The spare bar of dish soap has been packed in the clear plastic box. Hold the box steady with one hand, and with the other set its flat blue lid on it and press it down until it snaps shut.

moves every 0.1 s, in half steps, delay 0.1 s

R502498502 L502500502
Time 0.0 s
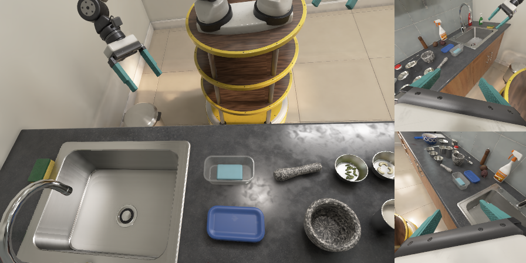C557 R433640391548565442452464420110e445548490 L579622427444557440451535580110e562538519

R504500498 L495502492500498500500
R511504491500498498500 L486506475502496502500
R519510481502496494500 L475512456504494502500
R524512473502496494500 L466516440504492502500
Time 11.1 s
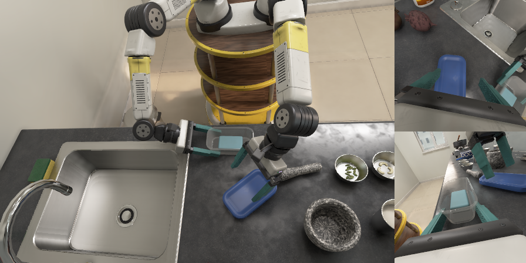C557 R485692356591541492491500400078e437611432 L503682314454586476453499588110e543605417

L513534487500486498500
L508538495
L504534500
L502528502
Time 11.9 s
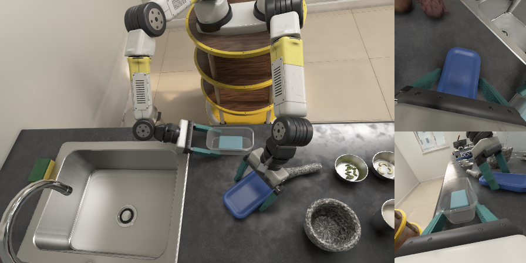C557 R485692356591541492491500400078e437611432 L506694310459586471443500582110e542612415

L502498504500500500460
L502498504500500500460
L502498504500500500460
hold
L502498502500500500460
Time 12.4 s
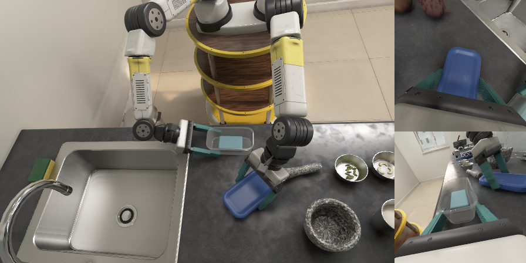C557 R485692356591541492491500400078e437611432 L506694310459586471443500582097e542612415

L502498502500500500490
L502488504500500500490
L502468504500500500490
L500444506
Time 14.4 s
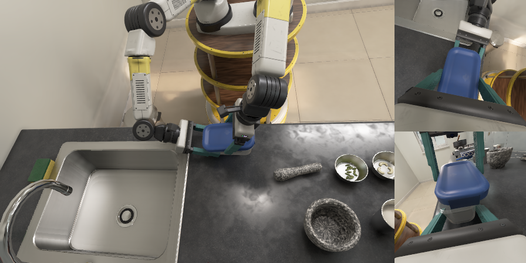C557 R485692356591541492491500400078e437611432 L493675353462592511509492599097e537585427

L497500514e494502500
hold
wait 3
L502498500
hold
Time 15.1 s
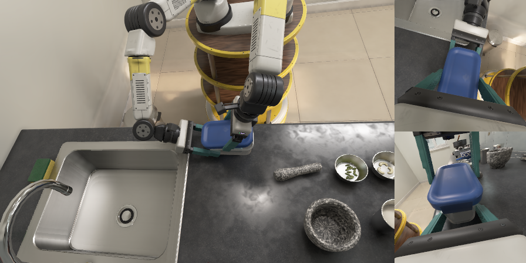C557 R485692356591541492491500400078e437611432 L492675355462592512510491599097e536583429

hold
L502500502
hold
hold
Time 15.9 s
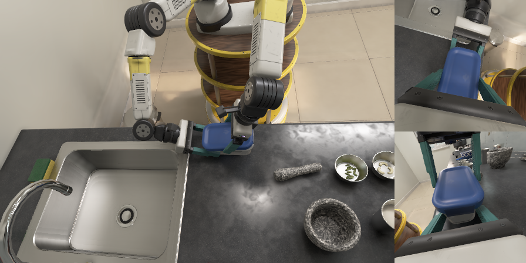C557 R485692356591541492491500400078e437611432 L492678354462592512510491599097e536585428

L513504511
L517502515500500502500
L513504513496500508500
L509510509493502512500
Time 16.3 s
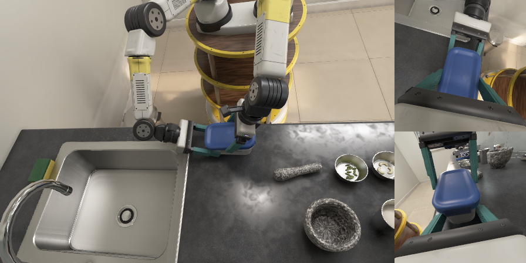C557 R485692357591541492491500400078e437611432 L495680355460591511510493599097e537583428

L508512506493502514500
L506514506495502512500
L504516504498502506500
L504522504500500502500
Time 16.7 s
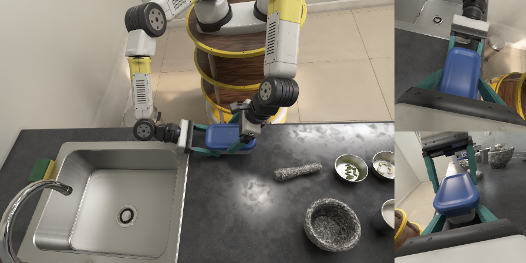C557 R486692357591541493492500400078e437611431 L495682356450587506511500599097e543581429

L502524502500500500500
L500530500
L500530502
hold
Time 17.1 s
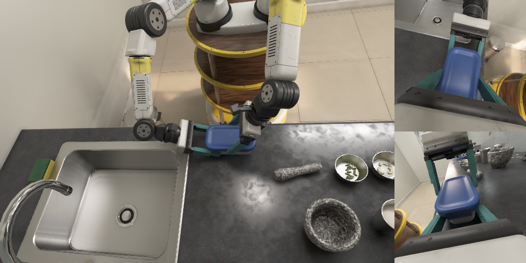C557 R486692357591541492492500400078e437611431 L495684356449586506511500599097e544582428

hold
L500516502
R498498500500502500532 L500504502500500500513
L500500502
hold
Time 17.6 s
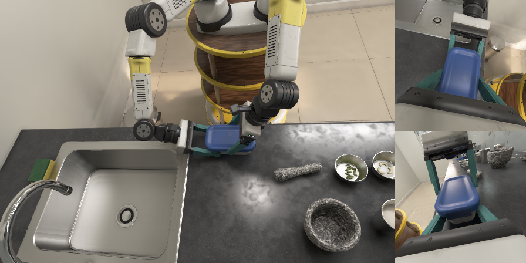C557 R485692356591541492492500400078e437611431 L495684355450586506511500599097e544582428

L502500504500500500500
hold
hold
L500498502
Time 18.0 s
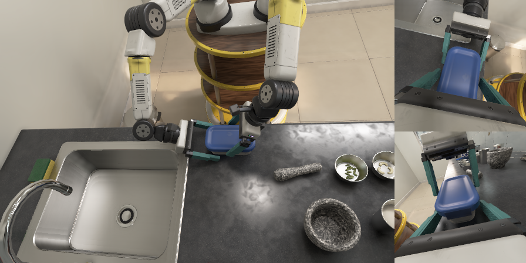C557 R485692356591541492491500400110e437611432 L495684356450586506511500599110e544582428

hold
R498498502 L502496502
R486490503 L508486503
R472480506 L514472503
R461468510 L520458503
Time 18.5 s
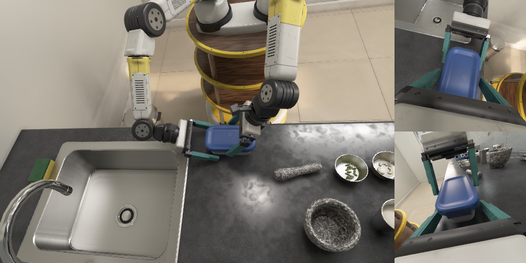C557 R484692356591541492491500400110e436611432 L495683355450586506511500599110e544581428

R455456511 L524450506
R451444513 L525442512
R455434517 L525438518
R463436518 L521442519
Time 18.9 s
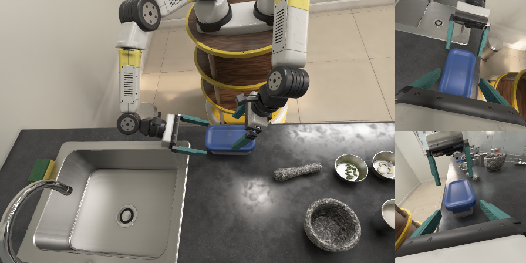C557 R473682358591541491491500400110e432606436 L500673357450586506511500599110e547575432

R475444514 L517452517
R485456511 L513464515
R489468509 L511474513
R496484506 L505486508
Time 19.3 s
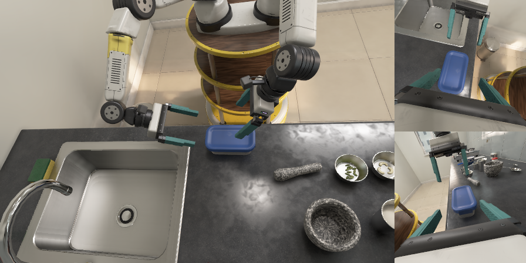C557 R467670361591541492491500400110e431599440 L503662360450586506511500599110e550569437

hold
hold
hold
R502496502
hold
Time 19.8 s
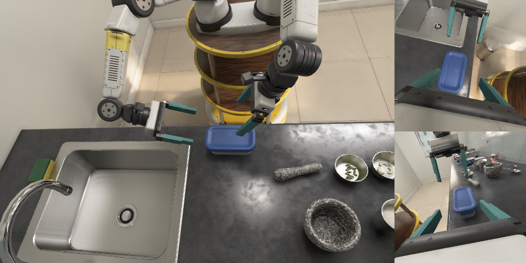C557 R466668362591541492491500400110e430598441 L504660361450586506511500599110e550568438

hold
hold
hold
hold
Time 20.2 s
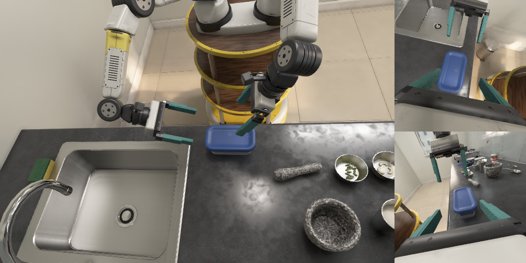C557 R466668362591541492491500400110e430598441 L504660361450586506511500599110e550568438

hold
hold
hold
hold
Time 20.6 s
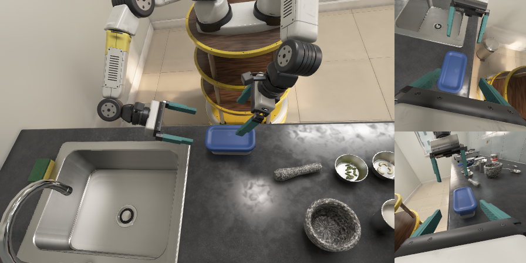C557 R466668362591541492491500400110e430598441 L504660361450586506511500599110e550568438

done
